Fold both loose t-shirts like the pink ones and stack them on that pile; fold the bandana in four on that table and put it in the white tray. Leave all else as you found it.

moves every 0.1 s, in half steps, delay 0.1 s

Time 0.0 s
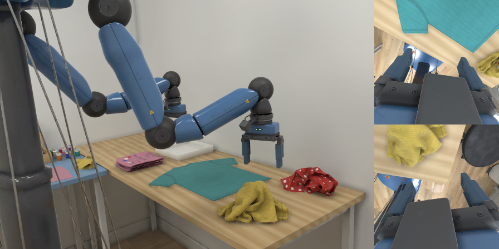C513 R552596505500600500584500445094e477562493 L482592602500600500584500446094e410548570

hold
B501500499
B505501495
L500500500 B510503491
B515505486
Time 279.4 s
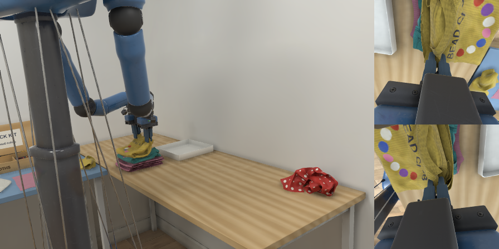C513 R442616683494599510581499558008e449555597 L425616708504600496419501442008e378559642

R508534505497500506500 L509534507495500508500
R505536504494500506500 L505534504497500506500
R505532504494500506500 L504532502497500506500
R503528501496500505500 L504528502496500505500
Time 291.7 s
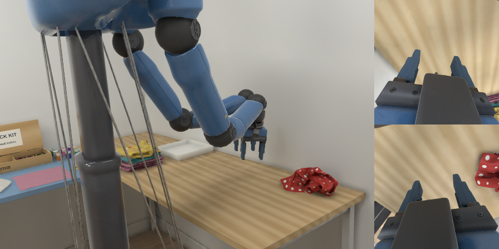C513 R558619589491599511599508508064e521570516 L556619619492600494401492492064e489572591

R500538500e500540500 L500538500e500540500
R500540500e500540500 L500540500e500540500
R500538500e500540500 L500538500e500540500
R500536500e500540500 L500538500e500540500
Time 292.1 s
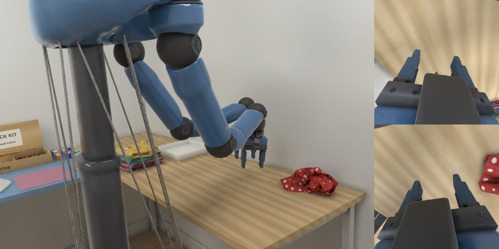C513 R558628589491599511599508508064e521579516 L556628620492600494401492492064e489581591

R498540501e500540500 L500540500e500540500
R498540501e500540500 L500540500e500540500
R500534500e500540500 L500532500e500540500
R500522500e501536502 L499522498e503536501
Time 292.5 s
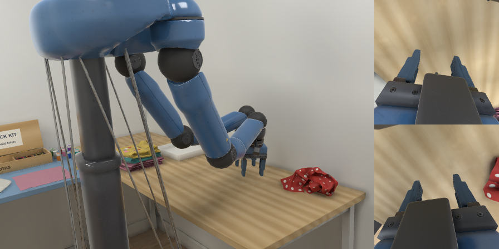C513 R558637590491599511599508508064e521588516 L556636620492600494401492492064e489590591

hold
R499502498
hold
R499502498
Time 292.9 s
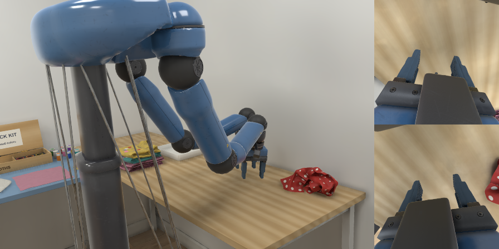C513 R558639590491599511599508508064e521592516 L556638619492600494401492492064e489594591

hold
hold
R507496489499502498500 L505498492502498499500
R516490476500506496496 L510492482502494496496
R528486460500512493500 L518484471504492495500
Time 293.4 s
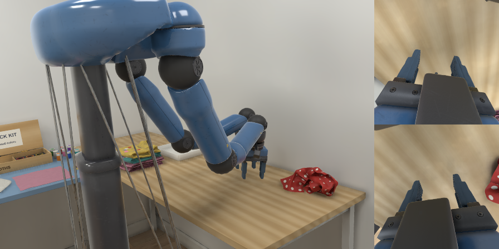C513 R559638589491599511599508507064e521593516 L556638619493600494401492492064e489594590

R537482448500516493494 L523480461506488494494
R542480441499516491500 L526478454507486491500
R544480441501516490500 L527480456507488491497
R543484442499516491497 L527482459507488491500
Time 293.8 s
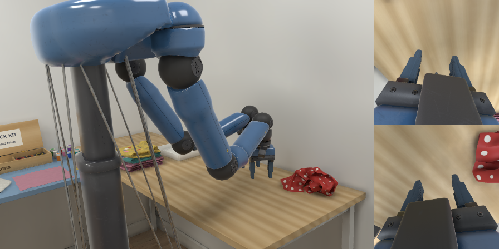C513 R567634578498599512600502496058e521596509 L561634611498600498402498483058e489595587

R543486442498516489496 L525482460505486492500
R544486444499518491500 L524482458503486494500
R545486443500522496500 L527482459502488492495
R548488448501522497500 L527482459502488492500
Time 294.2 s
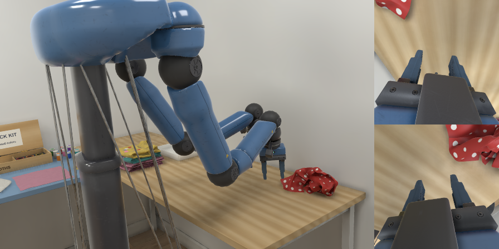C513 R576631565507599512598495483054e520598503 L567630602503600502404504473055e491595582

R553490452501522497497 L525484460500488493500
R557490455501524497500 L525486460499490494500
R558490456501524497500 L525486460499490494495
R557492462501522497500 L521486464499490494500
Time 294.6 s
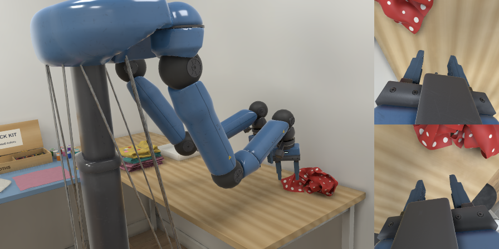C513 R588629554511599511594494466051e524598500 L573626593509600504407510465050e493594579

R551494468502518499500 L518488468499490494500
R539496475502514499500 L514492476500492496500
R528496481501510497500 L510494485499496498500
R515498491499506498500 L505496492499498498500
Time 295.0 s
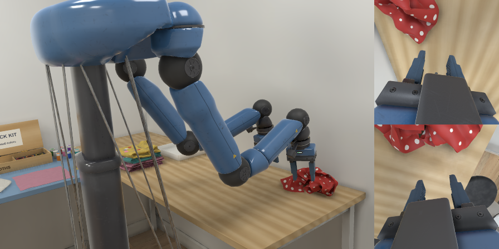C513 R599627547513599511588493453051e529597498 L577624586513599504410513458045e495593576

L502498496
hold
hold
hold
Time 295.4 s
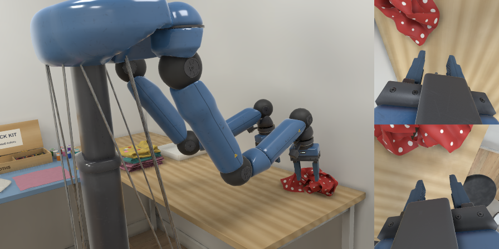C513 R601627546514599510587493451051e530596498 L578624585513599504411514457045e495593576

hold
R499500498
L499500498
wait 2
R504498495500494500500 L503500498497494499500
R510496489499486498500 L506500494495488499497
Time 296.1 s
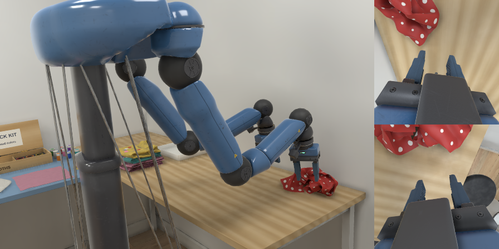C513 R601627546514598510587493451051e530596498 L578624584513599504411514457045e495593576

R518496483496478498500 L510500489492484498500
R523496480496474498500 L513500487489478497500
R523496480496472498500 L515502486489476497500
R523496480495470496500 L514504485489476497500
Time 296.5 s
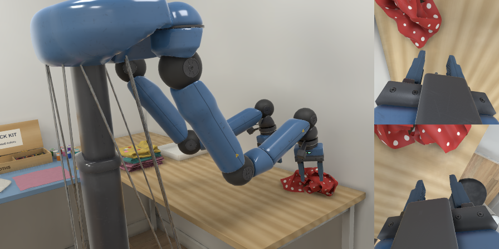C513 R605626542514599510593491464051e532596497 L580624582515599499417512445045e496592576

R523498480495470496500 L515504482489476497496
R522498482496472498500 L518504483489476497494
R522496482496472498500 L518504483489476497500
R524498481495470496500 L518504483489476497500
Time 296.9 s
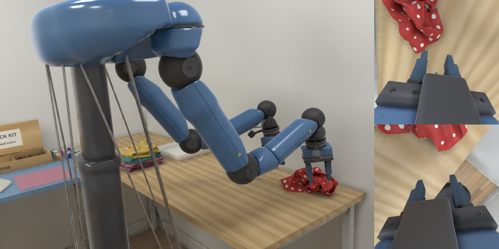C513 R610626538514599510598488487051e535594496 L584625579517598494429508430036e498591576

R523500484495470496500 L519504482492476495500
R523498484496472498500 L522506482495474496496
R524498486496472498500 L522510482498472497500
R525500487495470496500 L521512481498472497500
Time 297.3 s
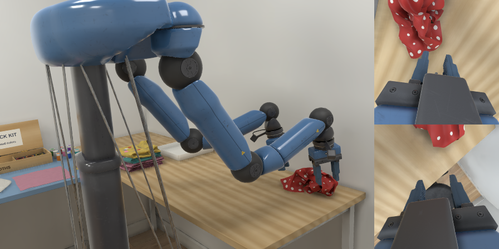C513 R615626534514599510598485510051e538593496 L588626575521597492444505417032e499590575

R525500487495470496500 L522514478498472497500
R526498489496472498500 L524516479499472498496
R523498491496474498500 L523516480499474498500
R520500491496478498500 L520514483500478496500
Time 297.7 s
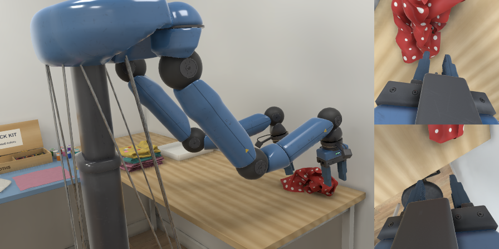C513 R621626532514599510593484532051e542590495 L593629570524597496463505407028e501589572

R515500494498484497500 L513510487501484497500
R510498497499488498500 L508506490499488498500
L504502495
hold
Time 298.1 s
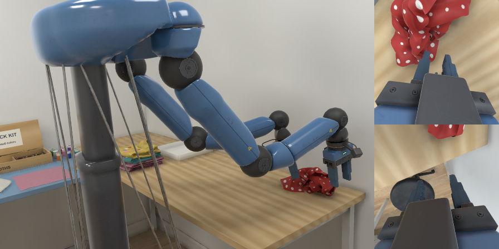C513 R624626530514599510588483545051e545589495 L597632567526597499477505403028e502588570

hold
L500500500
hold
L504502500501500502500
L508506502501502502497
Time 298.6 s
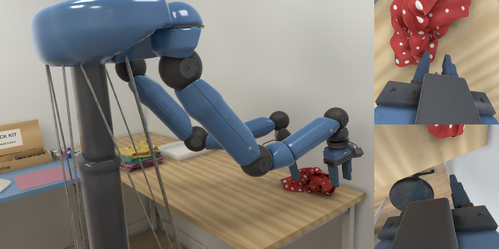C513 R624626530514599510588483545051e545589495 L597632567526596499477505403028e503588570

L511512503500504504500
L514518504499504505500
L515518505499504505500
L510520506501504506494
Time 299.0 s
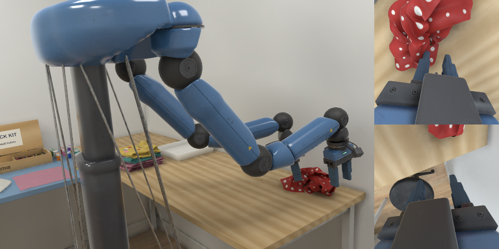C513 R624626530514599510588483545051e545589495 L600635568523597498475504403027e506585570

L508518505
L506520503500502504500
L506520506499502503500
L503522505
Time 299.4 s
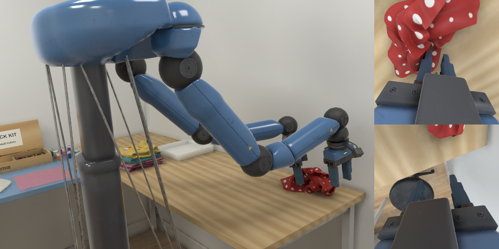C513 R624626530514599510588483545051e545589495 L602640569519598498472504404021e510581571

L503520505
L502516503
L499512503
L499510503
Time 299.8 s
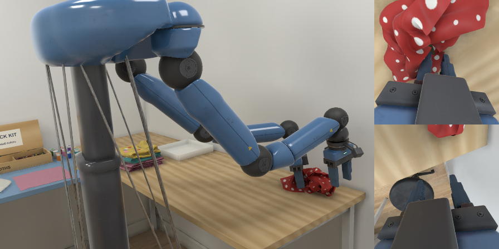C513 R624626530514599510588483545051e545589495 L602644570519598498472503404021e512580571

hold
hold
hold
L497502499
hold
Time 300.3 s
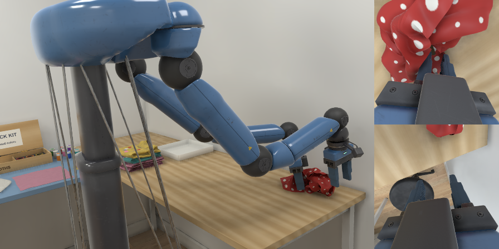C513 R624626530514599510588483545051e545589495 L603645570519598498472503404021e512580572

L500502500
L502504499
L502504499
L502504499
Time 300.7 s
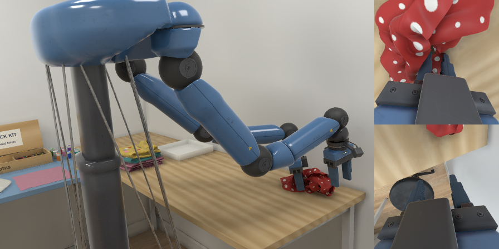C513 R624626530514599510588483545051e545589495 L602646570519598498472503404021e512580572

L500504500
L500506500
hold
L500502500
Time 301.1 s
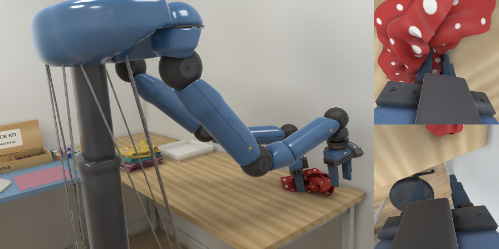C513 R624626530514599510588483545051e545589495 L603647570519598498472503404021e512579572

hold
hold
L500502500500500500494
L500504500
hold
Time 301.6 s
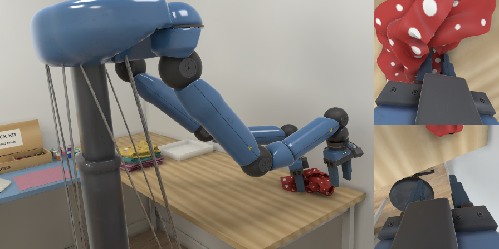C513 R624626530514599510588483545051e545589495 L603647570519598498472503404019e512579572

L499504503
L499506503500500500497
hold
hold
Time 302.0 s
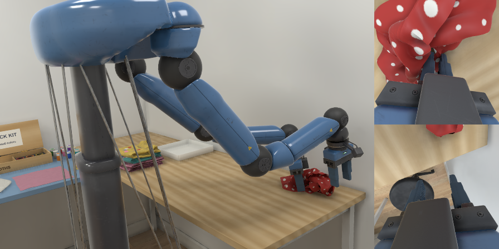C513 R624626530514599510588483545051e545589495 L603647570519598497472503404013e513579572

hold
L499506503502500499497
hold
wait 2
L499506503501500502497
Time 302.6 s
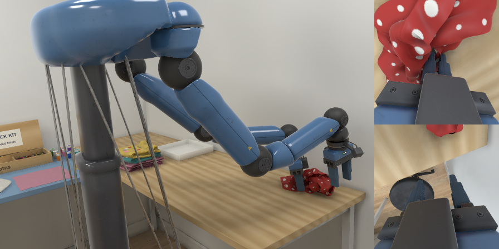C513 R624626530514599510588483545051e545589495 L603647570520598498472504404009e512579572

hold
L499506503500500500505
hold
L499506503500500500503
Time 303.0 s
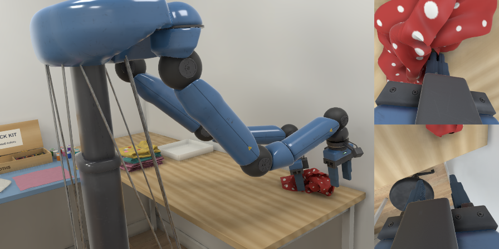C513 R624626530514599510588483545051e545589495 L603647570519598498472503404003e513579572

hold
hold
hold
L498508501500500500495
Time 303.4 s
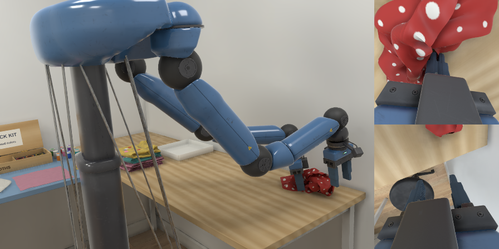C513 R624626530514599510588483545051e545589495 L603647571519598498472503404003e513579572

hold
L499506503
hold
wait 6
L500496500
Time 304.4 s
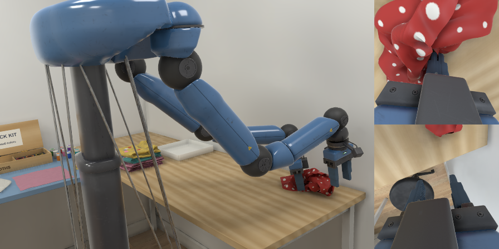C513 R624626530514599510588483545051e545589495 L603647571519598498472503404001e513579572

L497490499
L496480498
L492472495
L490470494
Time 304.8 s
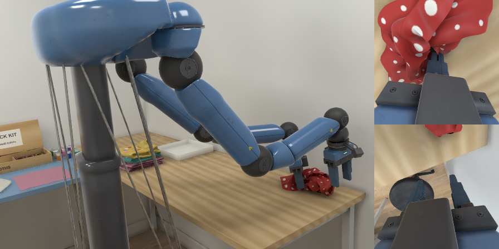C513 R624626530514599510588483545051e545589495 L603644570519598498472503404001e512580572

L486472496
L485474497
L485478497
L487484498
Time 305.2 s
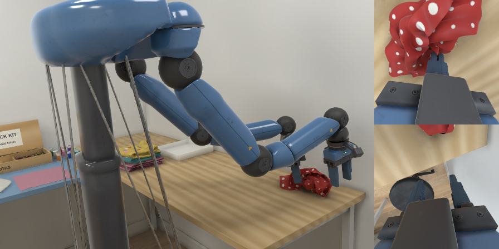C513 R624626530514599510588483545051e545589495 L600638570519598498472503404001e509583571

L490492499
L495496499
hold
L500498500
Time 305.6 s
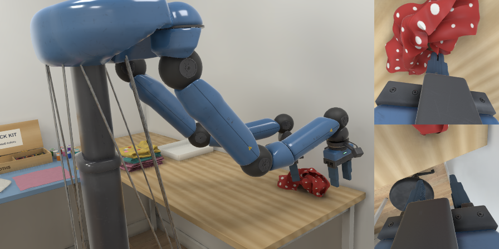C513 R624626530514599510588483545051e545589495 L598637569519598498472503404001e507584571

hold
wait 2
L501500502500504500510
L501500506501508502513
L501500509499512503500
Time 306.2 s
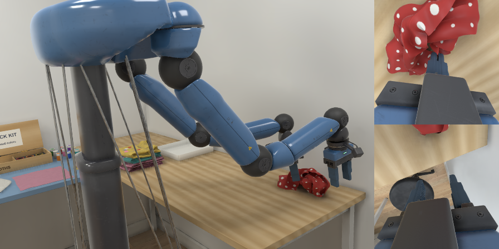C513 R624626530514599510588483545051e545589495 L598637570519598497470503405001e507584571

L502500511500518504522
L500502512500520504500
L500502512499518503510
L502502511499518503500
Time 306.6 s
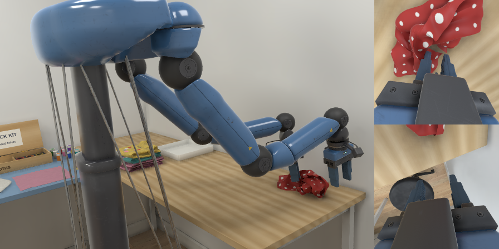C513 R624626530514599510588483545051e545589495 L598637572515599495457502410030e509582573

L502502511500518504503
L501504513500518504500
L503508512500520504500
L503512512502520503500
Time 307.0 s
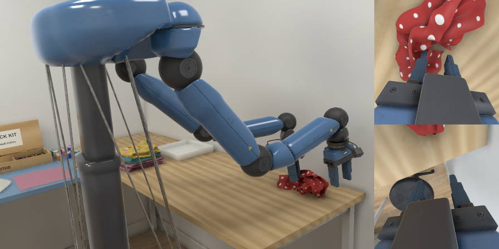C513 R624626530514599510588483545051e545589495 L599638575512599493445501416036e511580575

L501518513502518503500
L502520511501514502500
L501520506501510502503
L499518505
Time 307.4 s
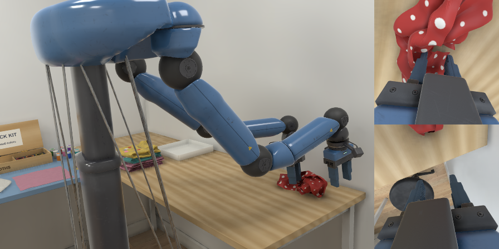C513 R624626530514599510588483545051e545589495 L599642577508599493435500424036e514577576

L500514504
L501512502
L500508500
hold
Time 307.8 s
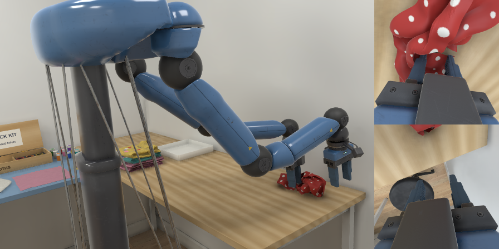C513 R624626530514599510588483545051e545589495 L599645578508599493434500425039e516575576

L498502501
hold
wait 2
L499502498
L499504498
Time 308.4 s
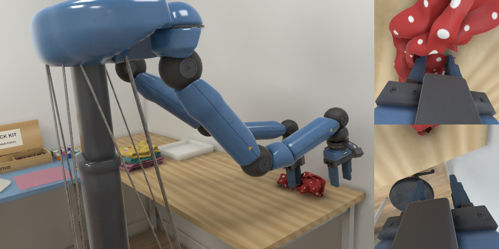C513 R624626530514599510588483545051e545589495 L599646578508599493434500425039e516575577

L500506500
L502504499
L502504499
L500504500502500499497
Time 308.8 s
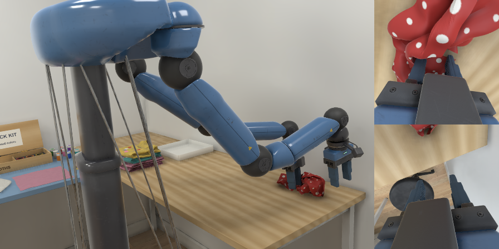C513 R624626530514599510588483545051e545589495 L599647578508599493434500425039e516575576

hold
L499502498500500500490
L499504498498500501497
hold
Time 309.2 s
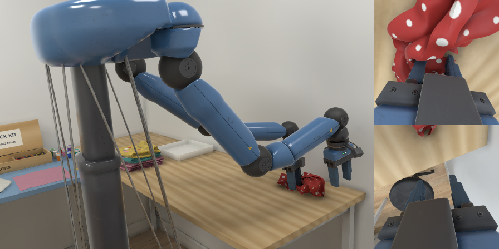C513 R624626530514599510588483545051e545589495 L599647578508599494434501425039e516575576

hold
L498504501500500500508
hold
hold
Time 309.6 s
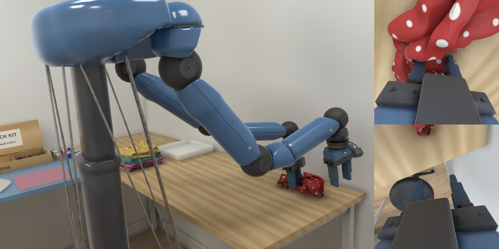C513 R624626530514599510588483545051e545589495 L599648578508599494434501425039e516575576

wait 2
L500504500498500501493
hold
L501506502500500500490
L502506503
